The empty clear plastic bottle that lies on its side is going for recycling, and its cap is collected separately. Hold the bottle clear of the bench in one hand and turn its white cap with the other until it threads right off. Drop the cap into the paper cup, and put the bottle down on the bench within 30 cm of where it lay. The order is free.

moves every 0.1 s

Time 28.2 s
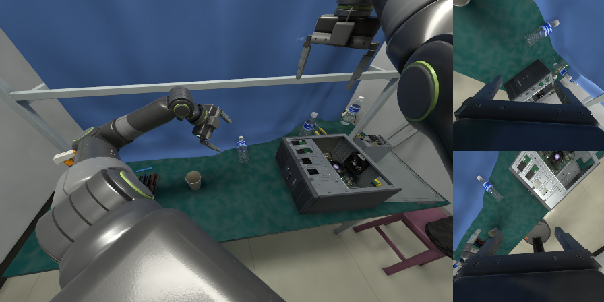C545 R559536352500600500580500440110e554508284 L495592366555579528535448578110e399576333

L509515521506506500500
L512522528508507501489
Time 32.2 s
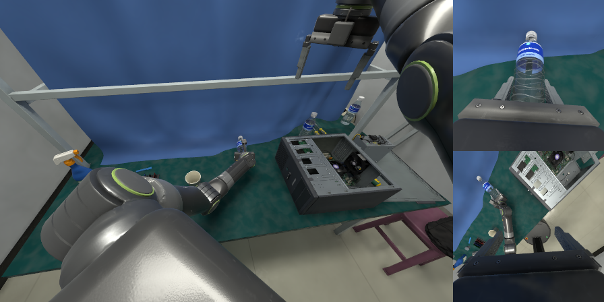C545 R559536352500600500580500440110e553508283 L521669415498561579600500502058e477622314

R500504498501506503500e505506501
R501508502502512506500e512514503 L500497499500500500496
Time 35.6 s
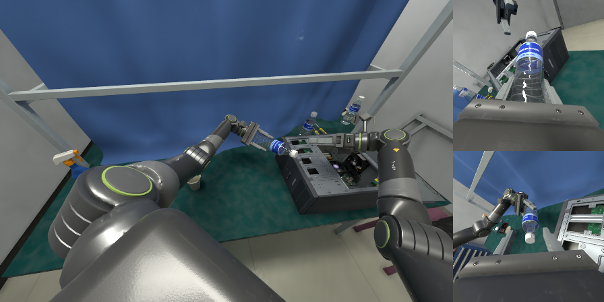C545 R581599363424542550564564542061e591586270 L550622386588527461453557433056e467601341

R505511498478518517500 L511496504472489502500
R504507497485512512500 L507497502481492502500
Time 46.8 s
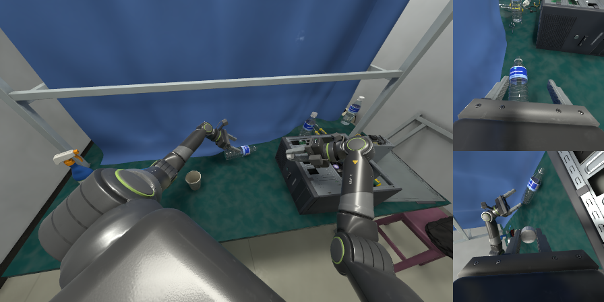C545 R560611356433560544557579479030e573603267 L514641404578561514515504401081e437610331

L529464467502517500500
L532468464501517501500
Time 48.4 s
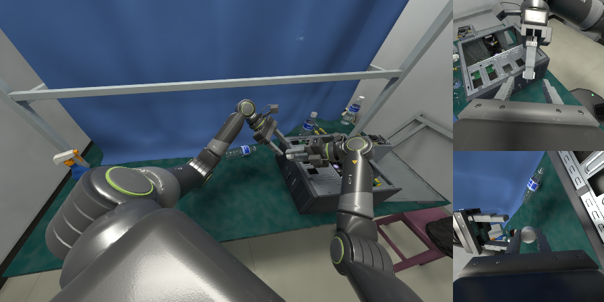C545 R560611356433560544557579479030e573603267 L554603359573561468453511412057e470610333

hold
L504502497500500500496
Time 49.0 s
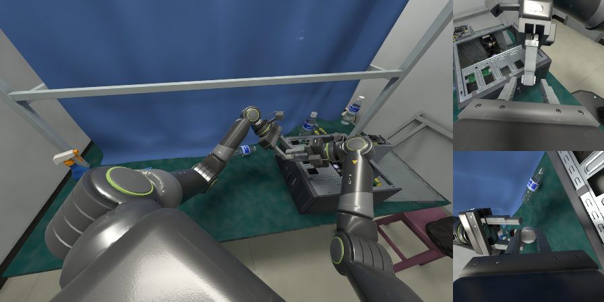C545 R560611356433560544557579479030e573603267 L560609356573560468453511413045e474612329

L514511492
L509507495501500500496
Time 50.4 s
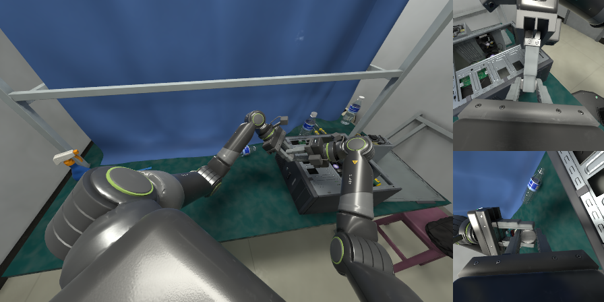C545 R560611356433560544557579479030e573603267 L563612354573560467452511413030e478614326

hold
hold
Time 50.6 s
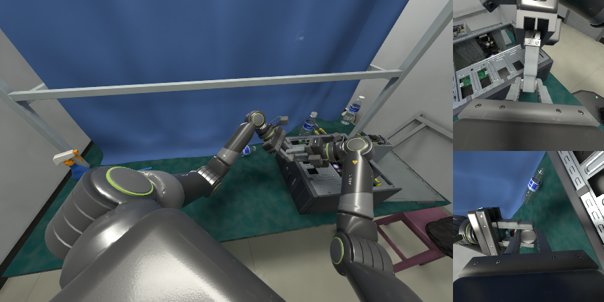C545 R560611356433560544557579479036e573603267 L563612354573560468452511413030e478614326

R500499498
hold
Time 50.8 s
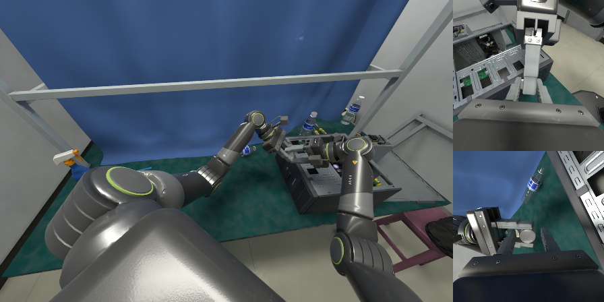C545 R560611356433560544557579479052e573603267 L563612354573560468452511413030e478614327

hold
hold
R503496496 L494496501502501499500
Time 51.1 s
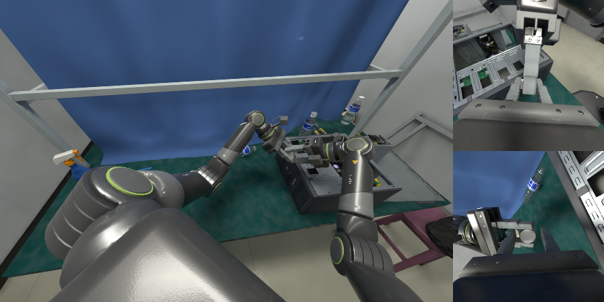C545 R560611356433560544557579479052e573603267 L563611355573560468452512413030e478613326

R507492493500500500509 L486493504506504498500
R512487490 L476494506516511494500
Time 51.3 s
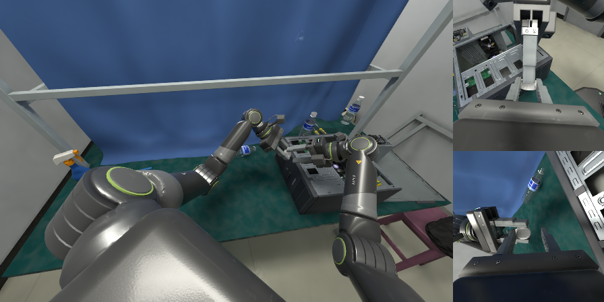C545 R562609355433560544557579479052e574603266 L559610356573561469448519417030e475613328

R518483487500500500533 L468498508527518491500
R521481484 L466503507534523489500
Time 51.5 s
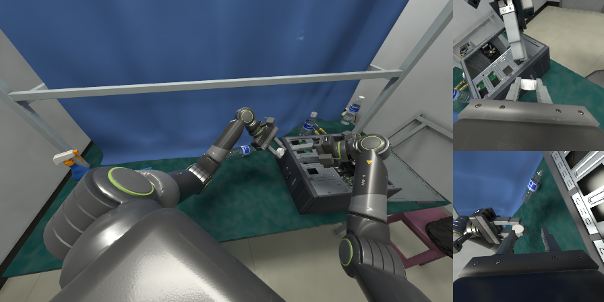C545 R566605352433560544557579479062e577602265 L552610358573562472439541432030e469614329

R521481484500500500540 L467507505537526489500
R517484487500500500540 L468511504537527491500
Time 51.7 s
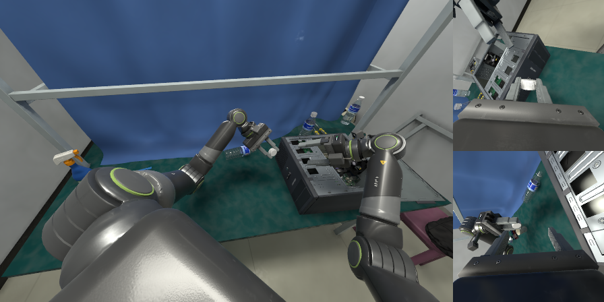C545 R571601349433560544557579479091e581601264 L545612359573564475432562460030e461615329

R512488491500499500526 L468513503538528493500
R506493494 L468514503538529494500
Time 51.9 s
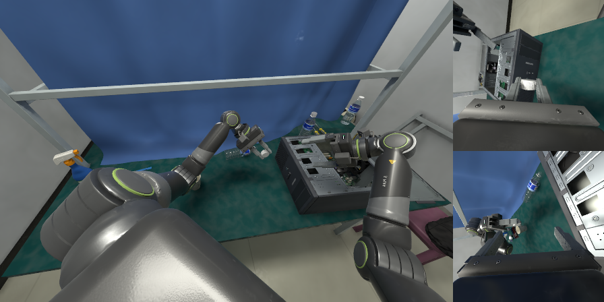C545 R573599347433560544557579479110e584600263 L538615360571567478431572495030e454615329

L467515503537529495500
L467516503537530497500
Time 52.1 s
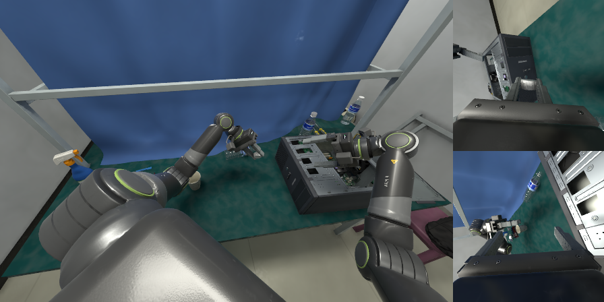C545 R573599347433560544557579479110e585600263 L530619361569570482436571530030e447616328

L467517504537530498500
L468516504537531498500
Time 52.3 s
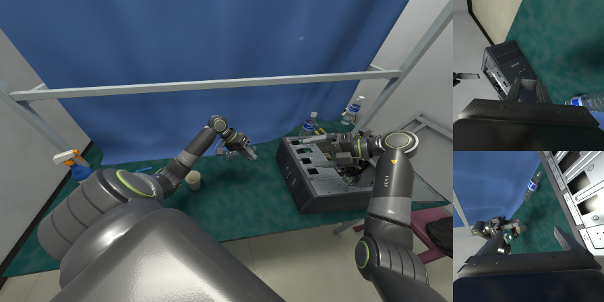C545 R573599347433560544557579479110e585600263 L523623363567573486448559562030e440616326

L468514504537531498500
L469512505536531497500
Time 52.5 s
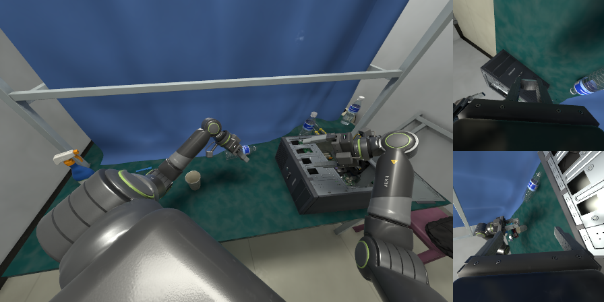C545 R573599347433560544557579479110e585600263 L516626364565575492466539586030e432615325

L471509506536531497500
L472507507537530497500
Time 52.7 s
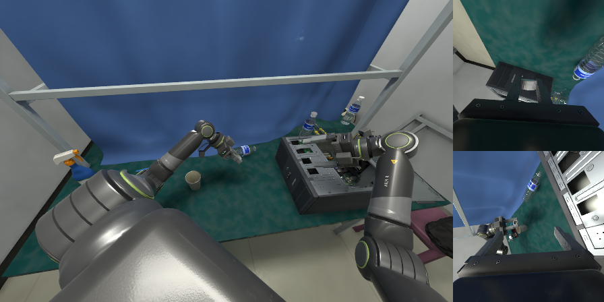C545 R573599347433560544557579479110e585600263 L510628366566575497489514598030e424614323

L474504506537529497500
L475502505538528497500
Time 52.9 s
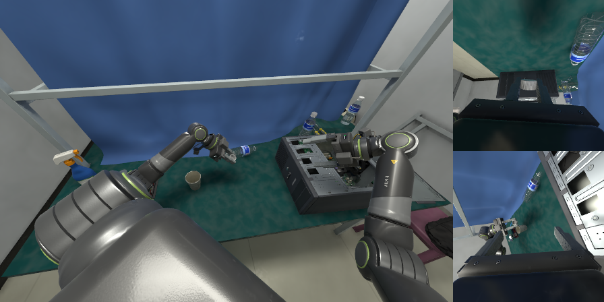C545 R574599347433560544557579479110e585600263 L504629367568574503511486598030e416611320

L476500505538527498500
L475499503539526500500
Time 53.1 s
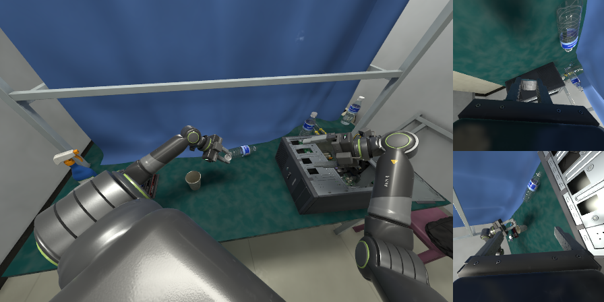C545 R574599347433560544557579479110e585600263 L499629368570571510529459586030e408607317

L475499502539525501500
L474500499539524504500
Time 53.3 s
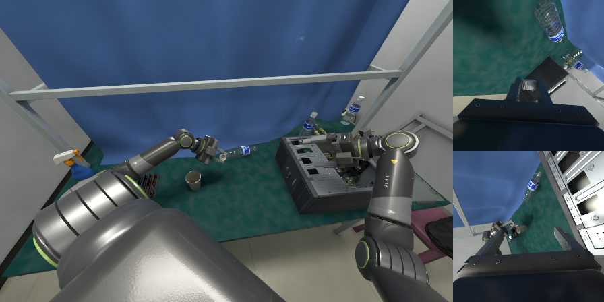C545 R574599347433560544557579479110e585600263 L493629369571568518544437564030e400603314

L473501496540524507500
L472504492539524510500
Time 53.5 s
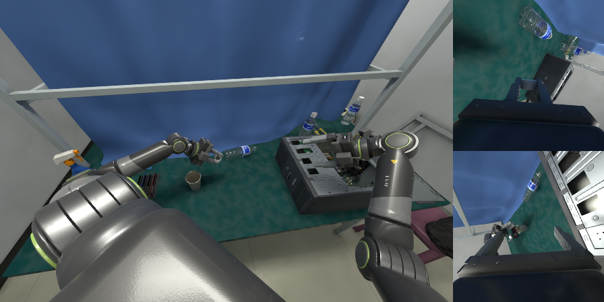C545 R574599347433560544557579479110e585600263 L487630368571566525558425533030e392597310

L471507488538524513500
L471509482537525515500
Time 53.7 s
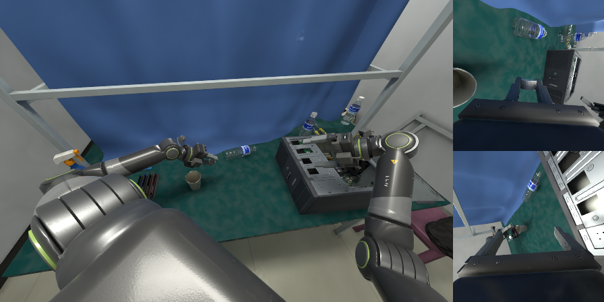C545 R574599347433560544557579479110e585600263 L481632365569565531569427500030e385591306

L471510476536526518500
L471511471534527520500
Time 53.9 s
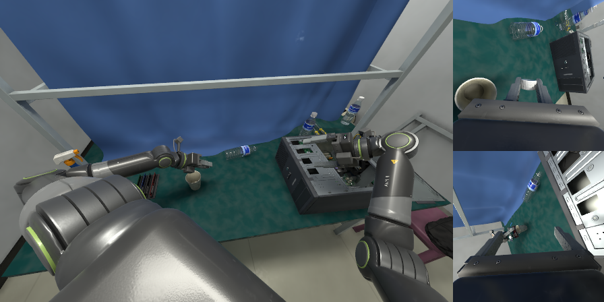C545 R574599347433560544557579479110e586600263 L475634360566566535575442467030e380585301

L472512467532528521500
L474511463529529521500
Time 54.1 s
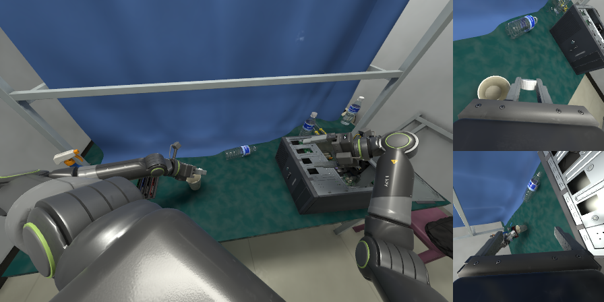C545 R574599347433560544557579479110e586600264 L468637353563568537572465440030e375579296

L477508462526528520500
L482505468521523516500
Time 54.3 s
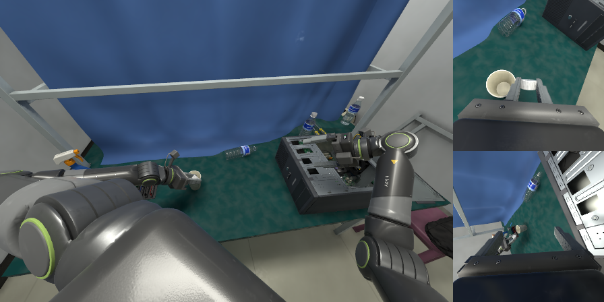C545 R574599347433560544557579479110e586600264 L464639345561570537561488422030e372573292

L488503477515517511500
L493502487507509506500
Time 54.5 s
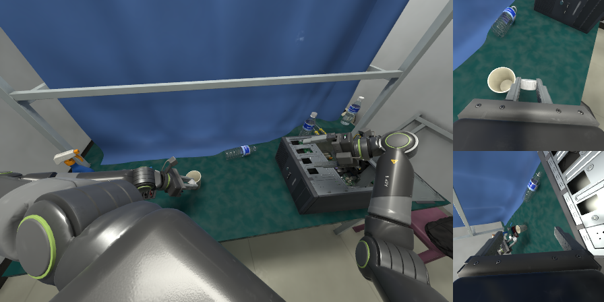C545 R574599348433560544557579479110e586600264 L462640341560571537553500415030e370570290

L498500495502503502500
hold
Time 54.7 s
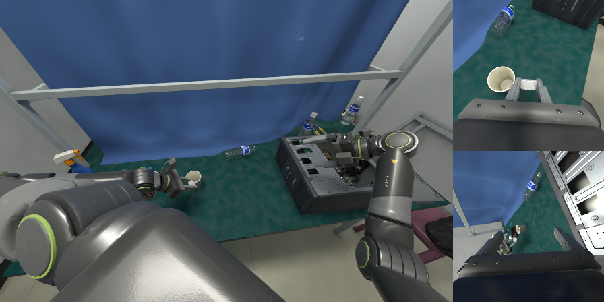C545 R574599348433560544557579479110e586600264 L461640340560571537552501414030e370569289

hold
hold
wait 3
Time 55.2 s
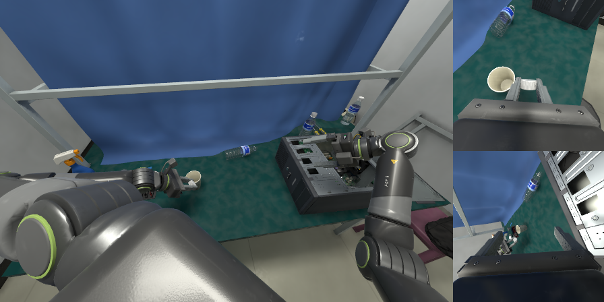C545 R574599347433560544557579479110e586600264 L461640340560571537552501414030e370569289

L500499499
hold
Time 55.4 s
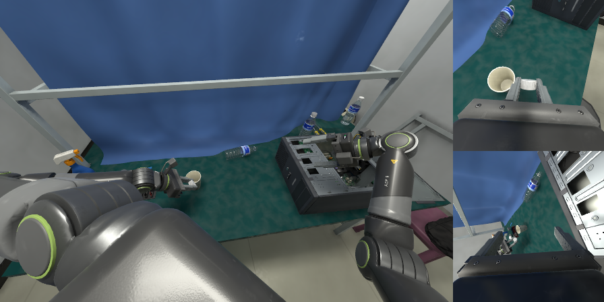C545 R574599347433560544557579479110e586600264 L461640341560571537552501414030e370570289

hold
L498500507
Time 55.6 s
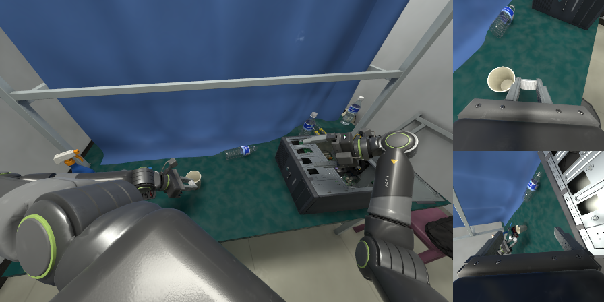C545 R574599347433560544557579479110e586600264 L461640341560571537552501414030e370570289

L496503515
L495504519
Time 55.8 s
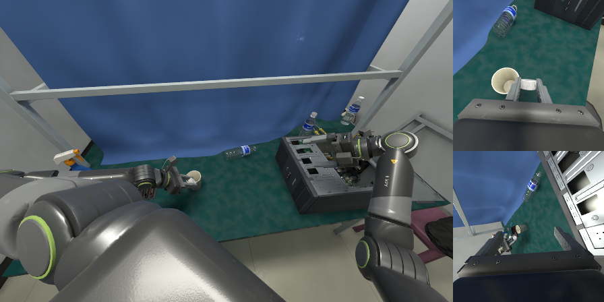C545 R574599348433560544557579479110e586600264 L460641345560571537552500414030e371570291

L496501513501500500500
L499499504
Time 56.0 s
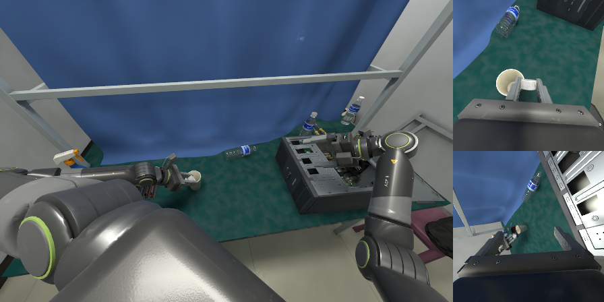C545 R574599347433560544557579479110e586600263 L460642348560571537552501414030e371570292

hold
hold
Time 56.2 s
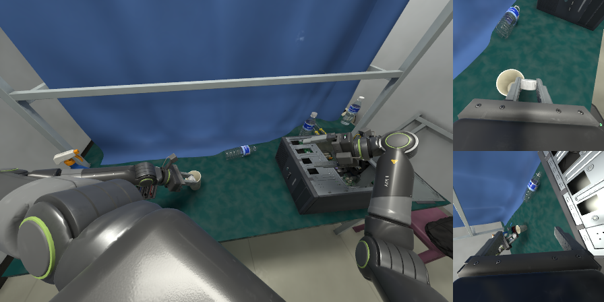C545 R574599347433560544557579479110e586600264 L460642348560571537552501414030e371571292

hold
L498499503501495501500
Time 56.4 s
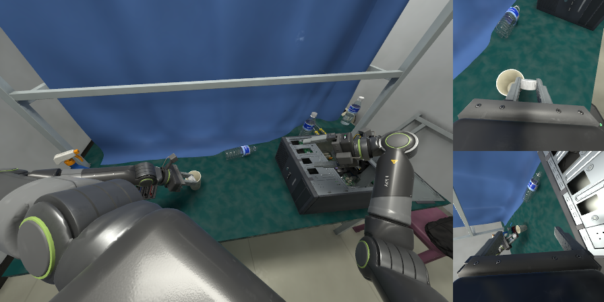C545 R574599347433560544557579479110e586600264 L460642348560571538553501415030e371571292

L497501508501490501500
L497502512502486501500
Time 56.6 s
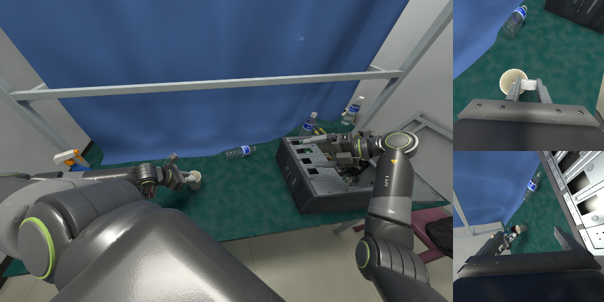C545 R574599347433560544557579479110e586600264 L459642350555571544560502420030e371573291

L496503514502483501500
L496502514502482501500
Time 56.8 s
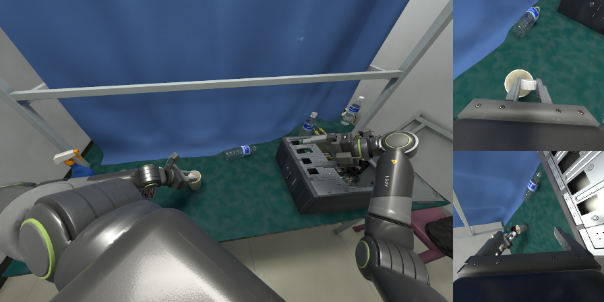C545 R574599347433560544557579479110e586600264 L458643354548571552570504429030e373579288

L496503513502484501500
L496504511502486501500
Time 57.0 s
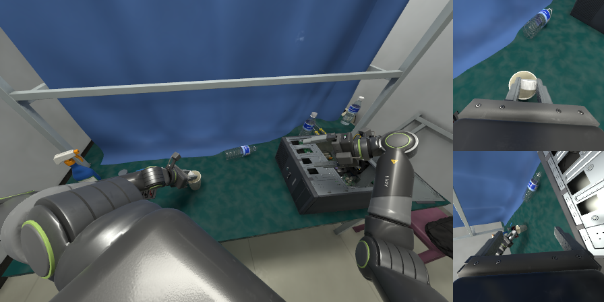C545 R574599347433560544557579479110e586600264 L457644357542570558578505437030e375586286

L497505509502488501500
L497505507502490501500
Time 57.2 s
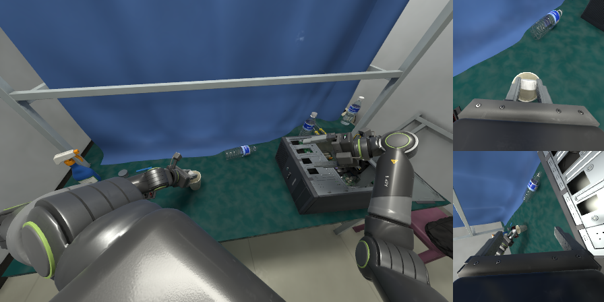C545 R574599347433560544557579479110e586600264 L457645359536570562583507444030e378592284

L497505506501491501500
L499503503
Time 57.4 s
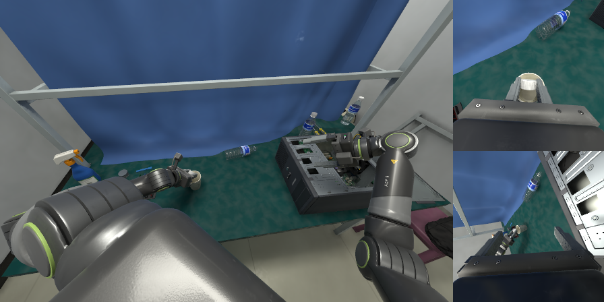C545 R574599347433560544557579479110e586600264 L456647361532569565586507450030e380596282

L500500500500498500500
hold
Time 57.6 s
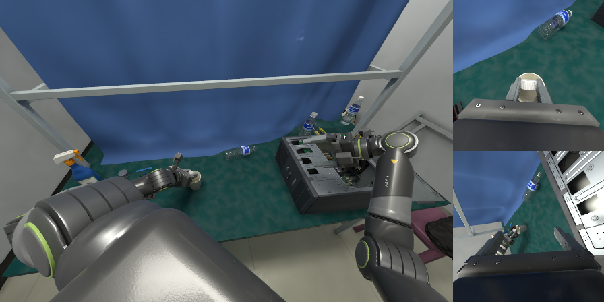C545 R574599347433560544557579479110e585600264 L456647361531570565587507450030e381597282

L500499499
L500499499501500500515
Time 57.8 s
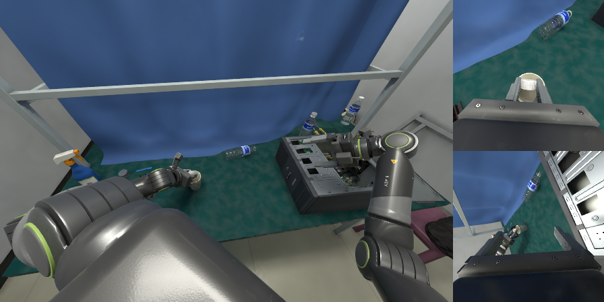C545 R574599347433560544557579479110e586600264 L456647361531569565587507450030e381597282

hold
hold
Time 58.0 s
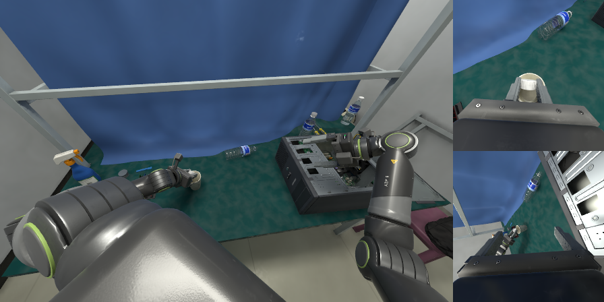C545 R574599347433560544557579479110e586600264 L456647361531569565587508451030e381598281

hold
hold
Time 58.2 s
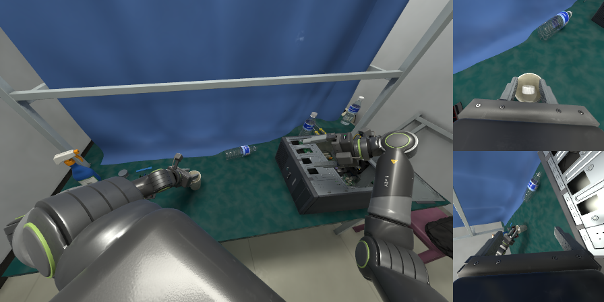C545 R574599347433560544557579479110e586600264 L456647361531569565587508451045e381598281

hold
L500498499
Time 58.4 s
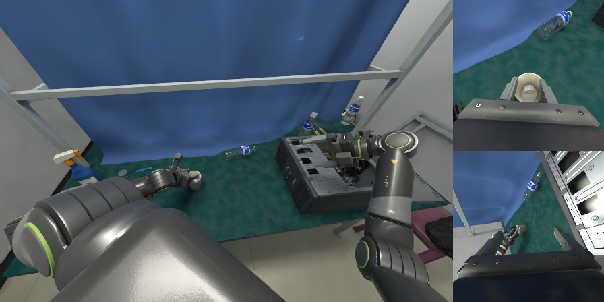C545 R574599347433560544557579479110e586600264 L456647361531569565587508451045e381598281

L500493499
L500485499500501500526
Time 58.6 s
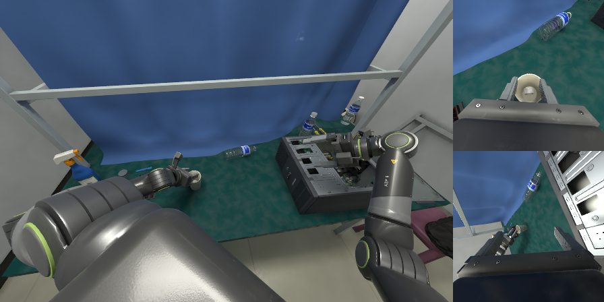C545 R574599347433560544557579479110e586600264 L456645361531569565587508450052e380597282

L502476501
L503470505500500500540
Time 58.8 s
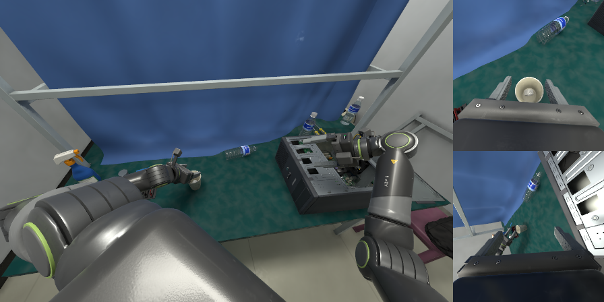C545 R574599348433560544557579479110e586600264 L456639362532569565586507450078e378591287

L505468510500499500532
L507469513500500500524
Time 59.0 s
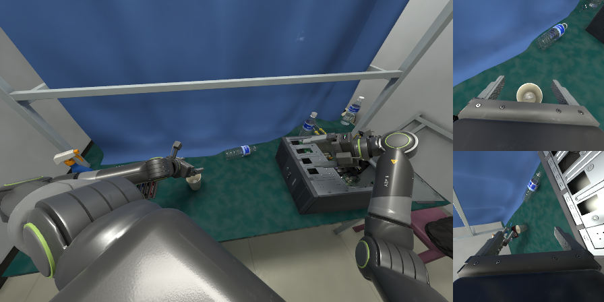C545 R574599348433560544557579479110e586600264 L458633364531569565586507450107e376583294

L507476511
L504484507
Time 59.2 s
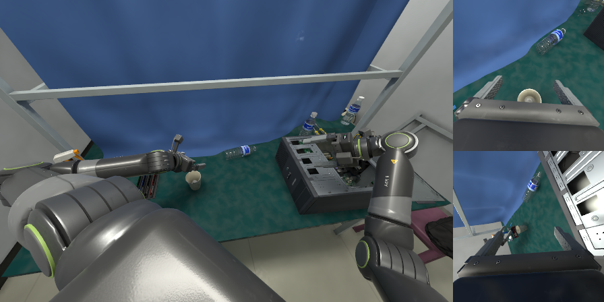C545 R574599347433560544557579479110e585600263 L459628367532569565586507450109e376576301

L501491502
L500496499
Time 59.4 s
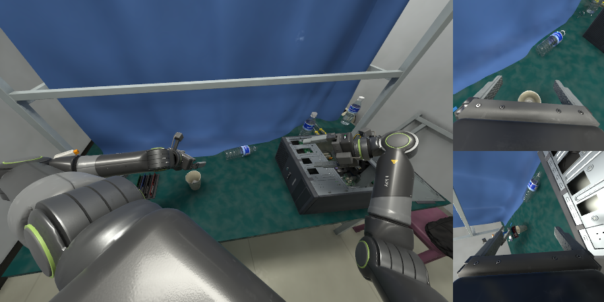C545 R574599347433560544557579479110e585600263 L459627367532569565586507450109e376574303

hold
hold
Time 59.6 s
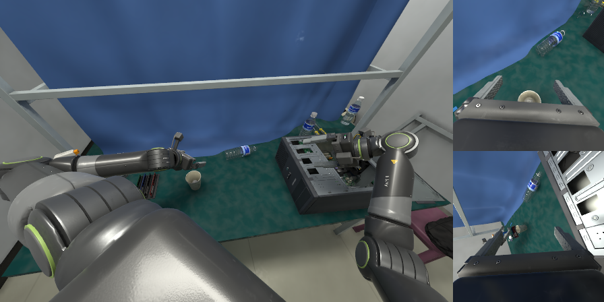C545 R574599347433560544557579479110e586600264 L459627367532569565586507450109e376574303

hold
hold
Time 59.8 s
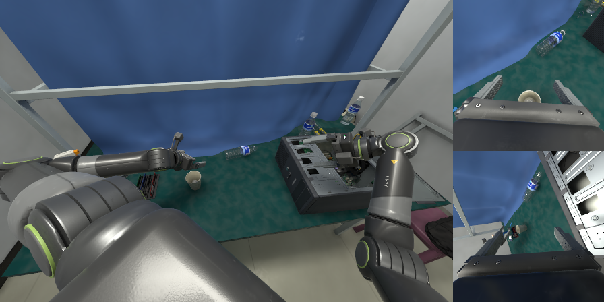C545 R574599347433560544557579479110e586600264 L459627367532569565586507450109e376574303

hold
hold
